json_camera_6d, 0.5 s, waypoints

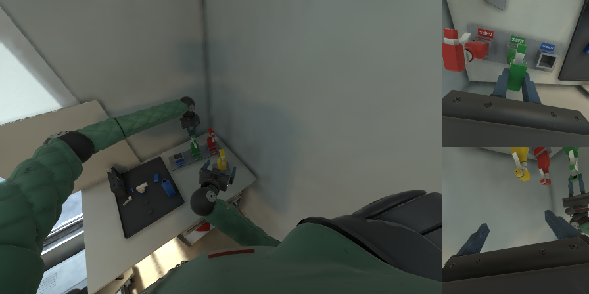R 1 87 660, 28 -44 86, -95 -23 19, 110. L -185 -91 956, 0 66 75, -91 30 -27, 25. Base. Camera 902, 0 -66 -75
{"right": {"position": [0.001, 0.087, 0.660], "rotation": [-0.110, 0.871, 0.479, -0.955, -0.227, 0.193], "gripper": 0.110}, "left": {"position": [-0.185, -0.091, 0.956], "rotation": [0.407, 0.687, -0.602, -0.914, 0.305, -0.270], "gripper": 0.025}, "base": [0.000, 0.000, 0.000]}

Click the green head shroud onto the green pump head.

{"right": {"position": [0.002, 0.087, 0.660], "rotation": [-0.110, 0.871, 0.480, -0.955, -0.227, 0.193], "gripper": 0.110}, "left": {"position": [-0.187, -0.087, 0.960], "rotation": [0.407, 0.697, -0.591, -0.914, 0.302, -0.272], "gripper": 0.019}, "base": [0.000, 0.000, 0.001]}
